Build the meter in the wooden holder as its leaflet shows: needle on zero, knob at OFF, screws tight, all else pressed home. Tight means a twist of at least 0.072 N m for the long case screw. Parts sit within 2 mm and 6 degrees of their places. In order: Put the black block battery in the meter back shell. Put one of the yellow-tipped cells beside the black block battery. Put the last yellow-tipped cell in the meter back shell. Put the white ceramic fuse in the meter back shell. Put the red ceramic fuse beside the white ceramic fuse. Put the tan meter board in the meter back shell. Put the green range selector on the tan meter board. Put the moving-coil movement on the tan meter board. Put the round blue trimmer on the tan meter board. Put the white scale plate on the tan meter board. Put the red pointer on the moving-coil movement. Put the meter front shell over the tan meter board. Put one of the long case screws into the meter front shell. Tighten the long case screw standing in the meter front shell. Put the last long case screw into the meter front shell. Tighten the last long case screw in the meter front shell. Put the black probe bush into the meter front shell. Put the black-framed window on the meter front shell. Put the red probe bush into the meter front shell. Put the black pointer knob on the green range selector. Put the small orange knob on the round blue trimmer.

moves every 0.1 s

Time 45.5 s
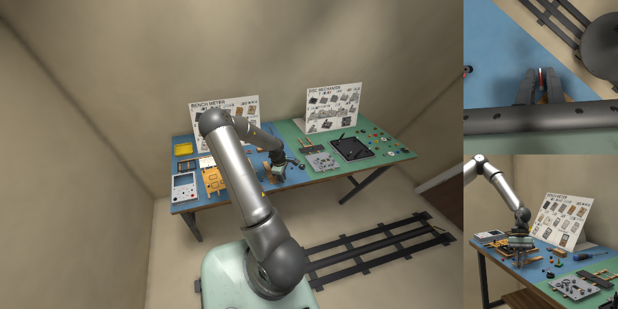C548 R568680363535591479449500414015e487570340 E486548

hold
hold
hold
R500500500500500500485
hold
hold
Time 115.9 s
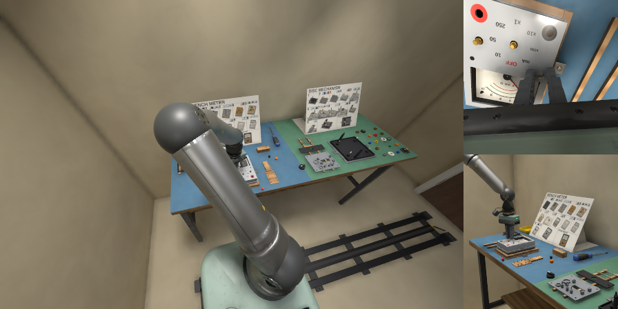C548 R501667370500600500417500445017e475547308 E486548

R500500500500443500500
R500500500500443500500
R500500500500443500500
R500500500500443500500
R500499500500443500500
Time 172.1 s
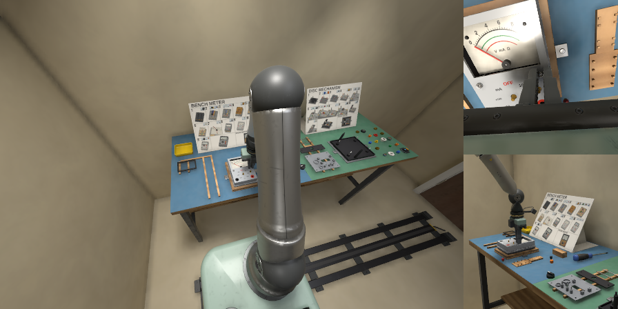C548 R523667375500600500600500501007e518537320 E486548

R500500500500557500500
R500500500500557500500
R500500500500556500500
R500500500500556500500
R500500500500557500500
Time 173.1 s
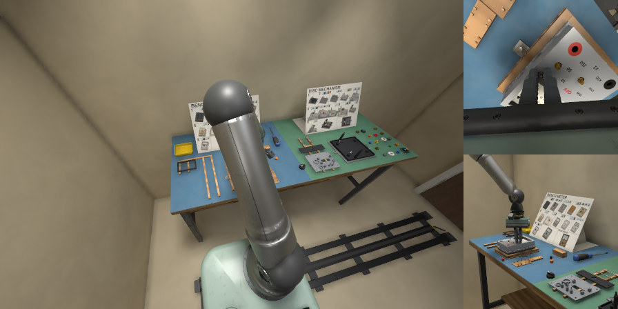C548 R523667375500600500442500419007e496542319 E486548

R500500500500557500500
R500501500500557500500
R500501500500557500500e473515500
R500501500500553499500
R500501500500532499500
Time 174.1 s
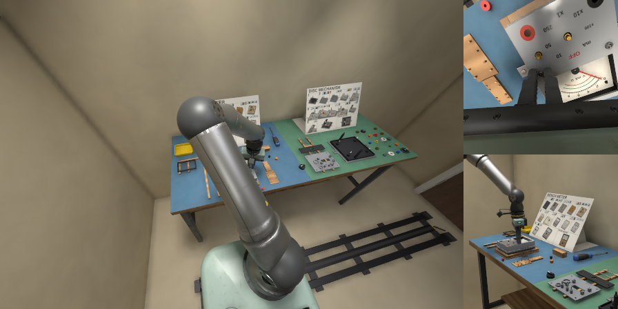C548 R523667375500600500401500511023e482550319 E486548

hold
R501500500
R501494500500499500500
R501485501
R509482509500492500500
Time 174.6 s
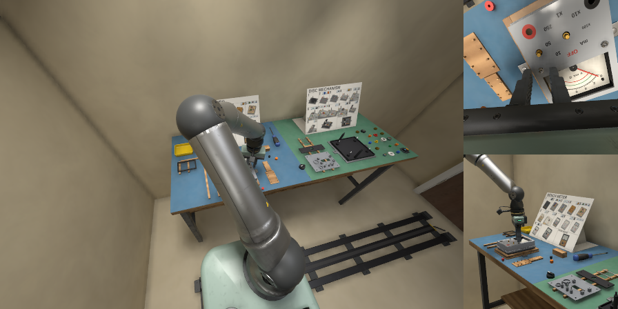C548 R524663376500600500400500509024e482549318 E486548

R524485523500478500500
R536492533500467500500
R542499539500462500500
R544505541500460500500
R543509540500460500500
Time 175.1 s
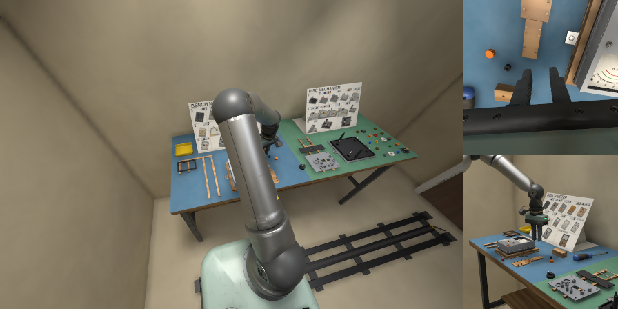C548 R545661395500600499416500445024e499552332 E486548

R537513534501466501500
R528520526501474501500
R518522516501483500500
R507519508501492500500
R502512503
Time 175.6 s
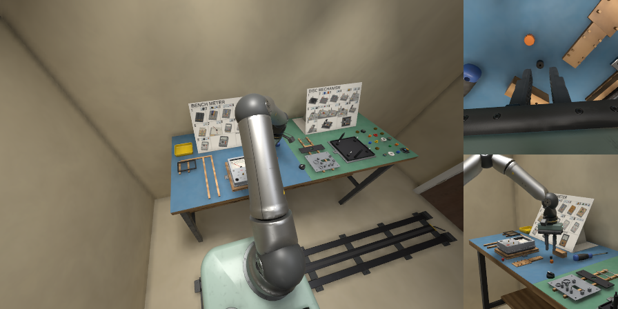C548 R556670406500600500441500419024e513562344 E486548

hold
R500501500
hold
hold
R500511500
R499521500
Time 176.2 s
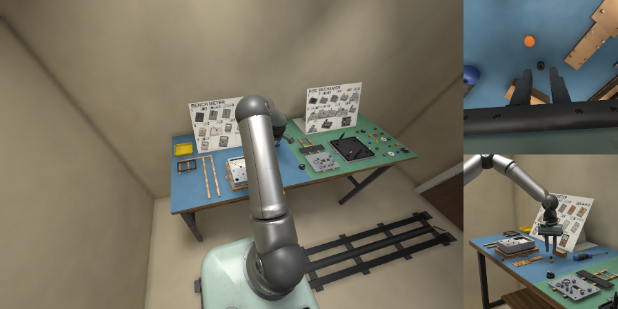C548 R556674406500600500441500419024e513563346 E486548

R499519500
R500511500
R501506500
R500505500
R500503500
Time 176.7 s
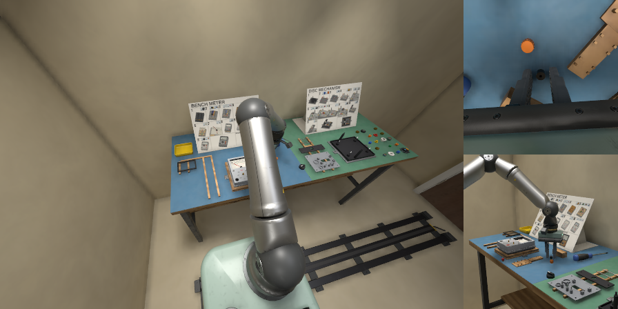C548 R556680406500600500441500419024e514567348 E486548

hold
hold
hold
R499500500500500499476
hold
hold
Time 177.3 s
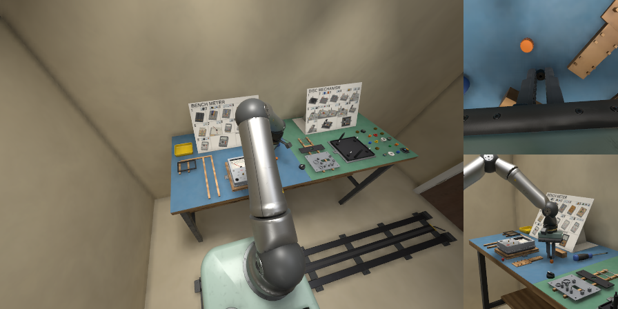C548 R555680406500600500441500419012e513567348 E486548

hold
R501496500
R501487500
R499474499
R497462497500499501500
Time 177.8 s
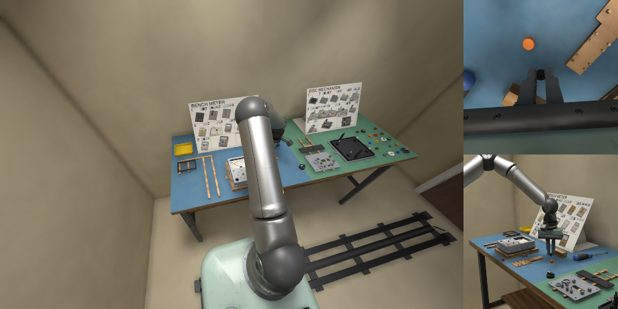C548 R556674406501600500441501419011e513563345 E486548

R488461488500498501500
R475468475499496500500e480470472
R465479465499495499500
R461490461500494500500
R460497460500494500500
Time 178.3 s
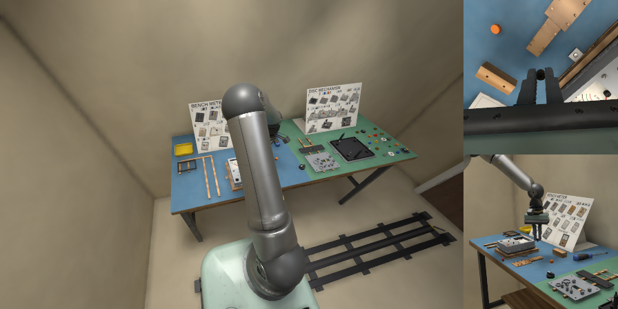C548 R541660392500600501447501415011e504547329 E486548

R460499460499494500500
R459499459499494500500
R459498459499494500500
R460498460499494500500
R462499461500494501500
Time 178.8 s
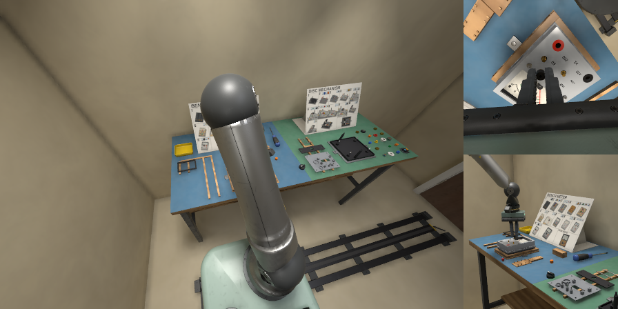C548 R519659369500600500457500410011e497536309 E486548

R467501465500495501500
R473504472499496500500
R481509482499497500500
R491512492
R497510497
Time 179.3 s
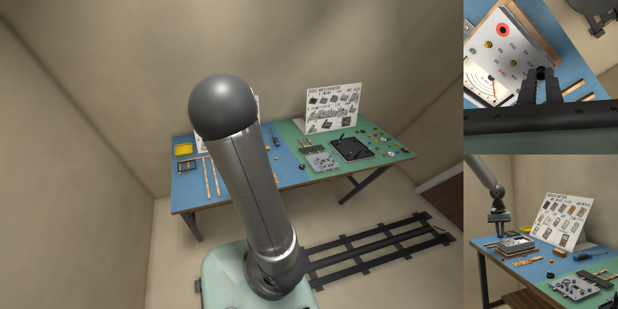C548 R506663356500600500464500407011e495533301 E486548

hold
R500501500
hold
hold
hold
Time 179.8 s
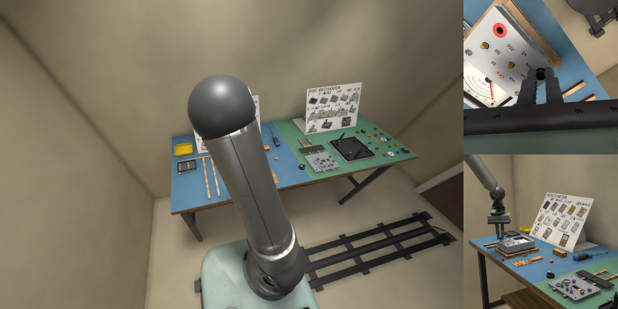C548 R506664356500600500464500407011e494533302 E486548

R498501501
R496502502
R496503502
R498503501
R500502500
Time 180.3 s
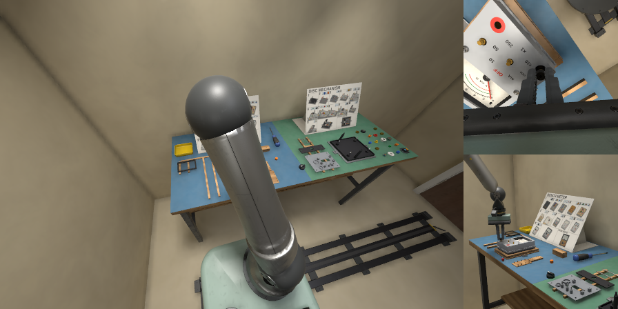C548 R505665356500600500464500407011e493534303 E486548

R501502500
R500502500
hold
R499501500
hold
R500501500
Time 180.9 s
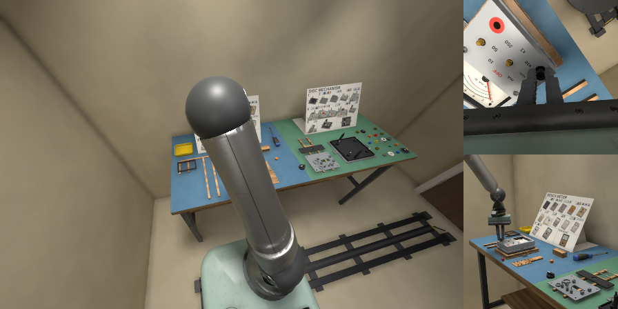C548 R505666356500600500464500407011e493535304 E486548

R501501500
R501501500
R500502500
hold
hold
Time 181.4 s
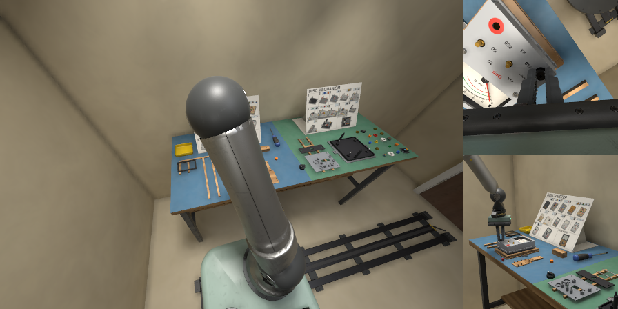C548 R505667356500600500464500407011e493535304 E486548

hold
R500504500
R500508500
R500508500
R500506500
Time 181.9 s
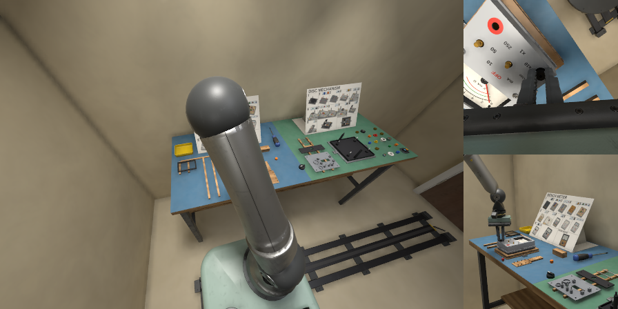C548 R505667357499600500464500407011e493535305 E486548

R500503500
R500501500
R500500500
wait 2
R500500500500500500510
R500500500500500500509
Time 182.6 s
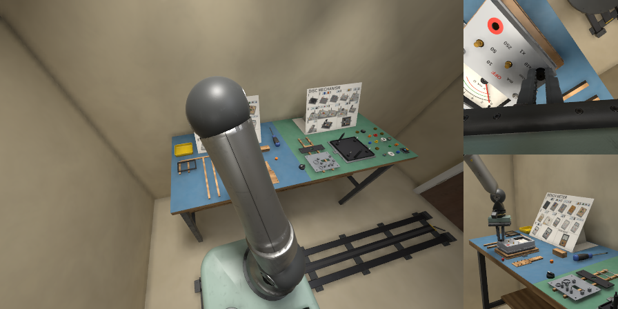C548 R505667356500600500464500407020e493535305 E486548

hold
hold
R500495500
R499486500
R490482504500497500500
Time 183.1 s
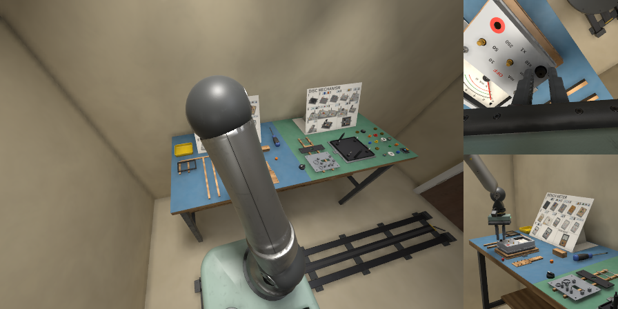C548 R505664356500600500464500407020e494534302 E486548

R474484511500493500500
R459490517500490500500
R451497520500488499500
R447501522500487500500
R446502523500487500500
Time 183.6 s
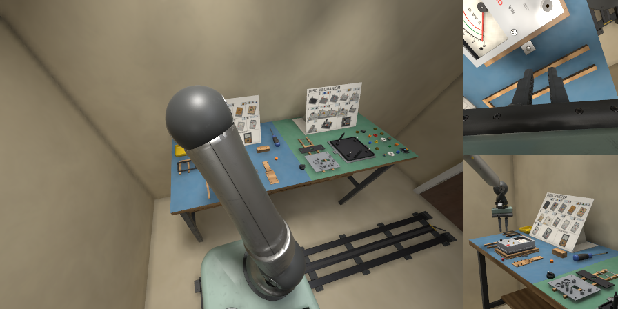C548 R482660366500600500482500402020e485538301 E486548

R446502523500487500500
R446503522500487501500
R447503522500487501500e476523509
R447502522501487500500
R446505522501487500500
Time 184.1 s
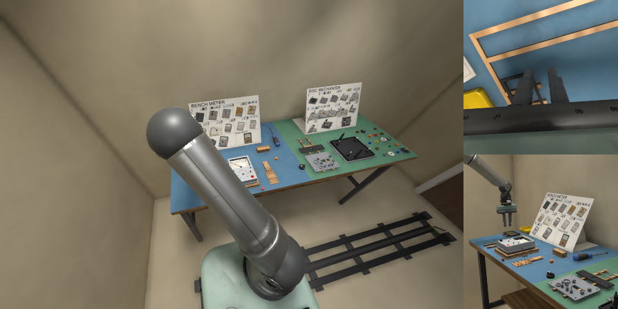C548 R452661378501600500508500400020e471550307 E486548

R450508521500488501500
R459513519500490501500
R469519514500492501500
R481520508501495501500
R492518504501498500500
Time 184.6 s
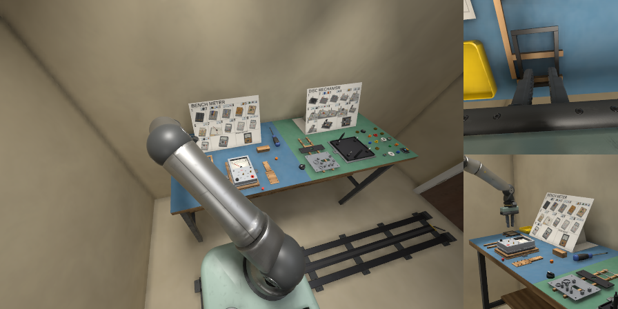C548 R433668386500600499524499403020e463565314 E486548

R497511501
R499505501
hold
hold
R500502500500500500540
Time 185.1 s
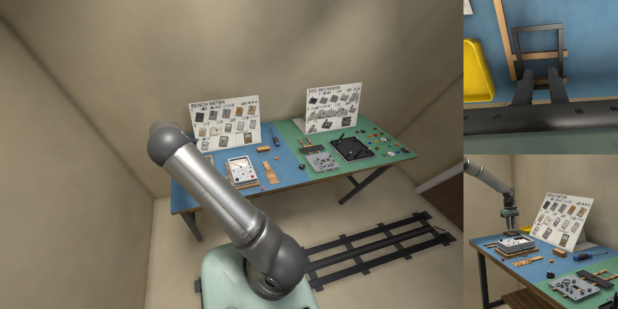C548 R431672387500600500525500403020e462567315 E486548

R500503500500500500540
R500503500500500500540
R500502500500500500522
R500503500
R500504500
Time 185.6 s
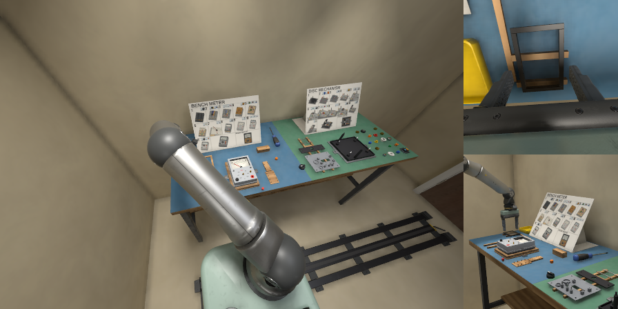C548 R431673387500600500525500403078e461568316 E486548

R500509500
R500514500
R500512500
R501507500
R501503500
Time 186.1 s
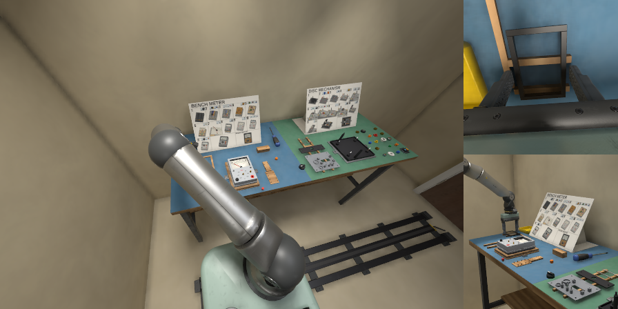C548 R431679387500600500525500403078e460570317 E486548

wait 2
R500500500500500500460
R500500500500500500460
R500500500500500500460
R500500500500500500490
R500499500500500500490
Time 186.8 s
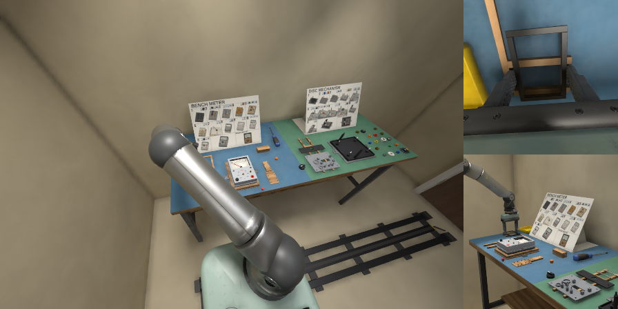C548 R431679387500600500525500403071e460570317 E486548

R500491500500500500490
R501480500
R507468499
R516461499
R533468498
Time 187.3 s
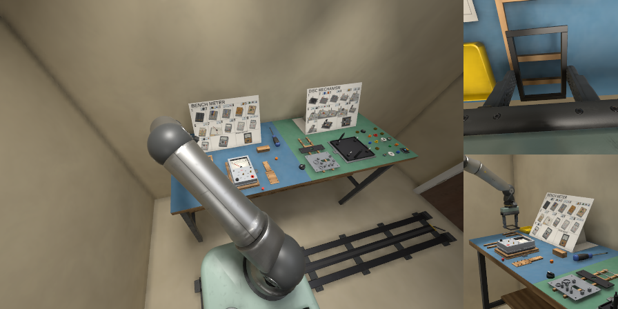C548 R434668387500600501525500403071e465562314 E486548

R549481498
R557491498
R559496497
R559498497
R559498497500501500500
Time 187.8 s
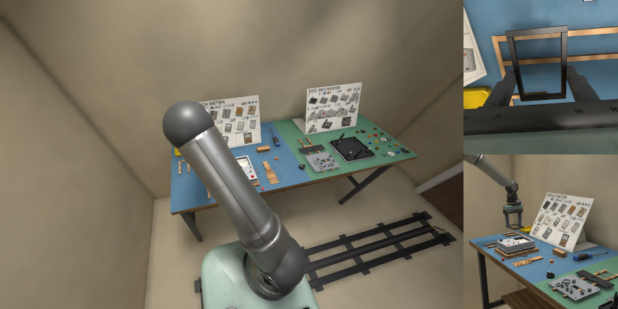C548 R462660385500600500525500403071e479548313 E486548

R559498497
R559499497
R557499498e521491504
R554499497499501499500
R546502498
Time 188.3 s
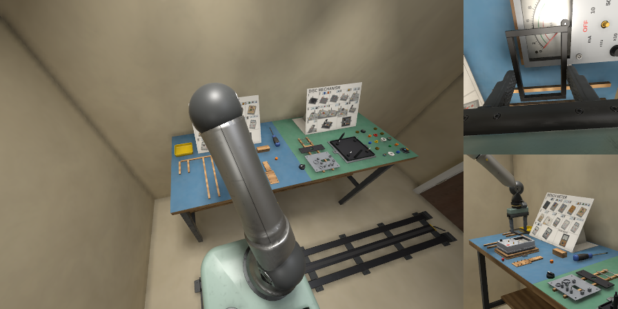C548 R497660384500600500524500403071e492542315 E486548

R535506499
R520510499
R508512499
R501509500
R500503500
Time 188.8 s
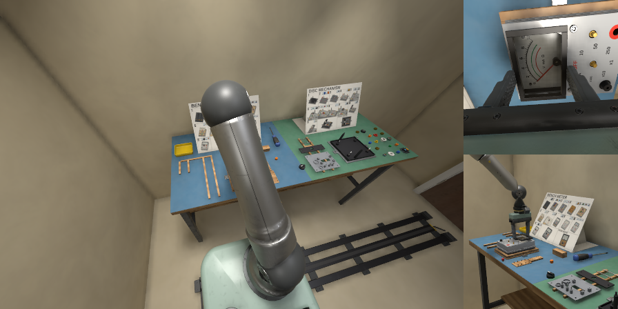C548 R507664383501600500524500403071e495543319 E486548

hold
hold
R500502500
R500504500
R500505500
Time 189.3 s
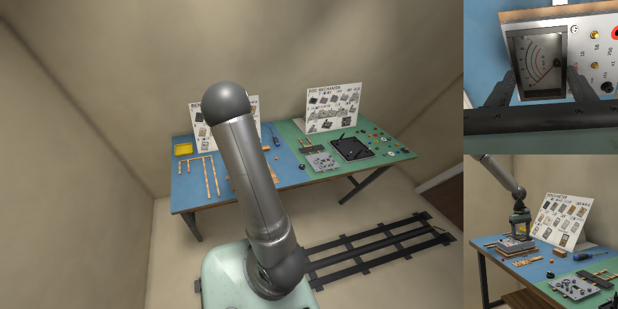C548 R507666383501600500524500403071e495543320 E486548

R500504500
R500503500
R500501500
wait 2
R500503500
R500506500
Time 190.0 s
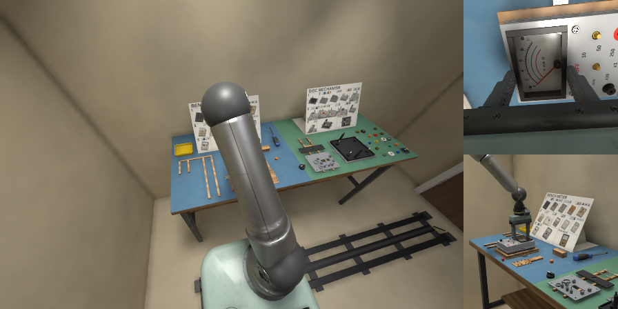C548 R507667383500600500524500403071e495544321 E486548

R500509500
R500511500
R500511500
hold
R500505500
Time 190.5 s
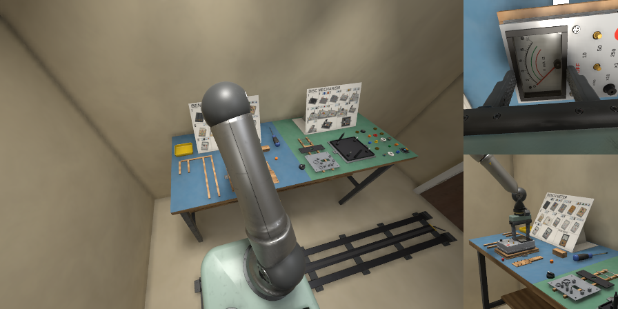C548 R507667384500600500524500403071e495544322 E486548

R500501500
R500500500
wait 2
R501500500500500500510
R501500500500500500508
hold
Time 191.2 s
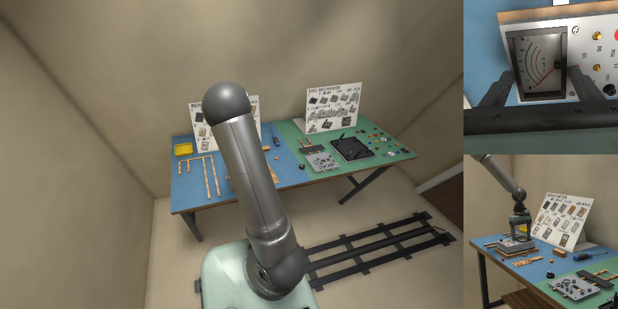C548 R508667383500600500524500403080e496544321 E486548

hold
R500496499
R501487499
R508483491500497500500
R521486478500495500500
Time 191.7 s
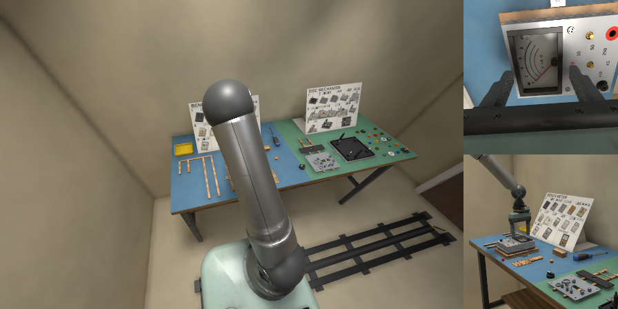C548 R509662381500600500526500403079e497541317 E486548

R532492467500493500500
R537498462500491500500
R538502460500490500500
R537503460500491500500
R534503464499492500500
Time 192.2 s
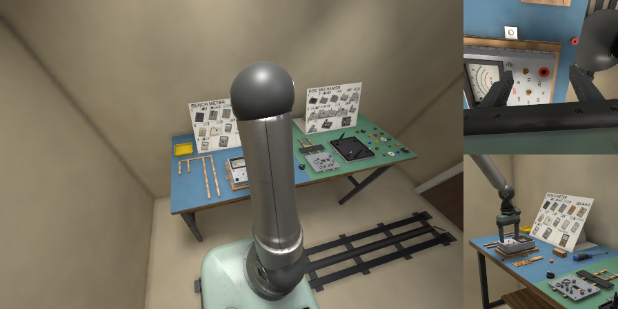C548 R529661361500600501541501409079e511531308 E486548

R528503470499493500500
R520506479500495500500
R512509488
R505508495499499499500
R502504498
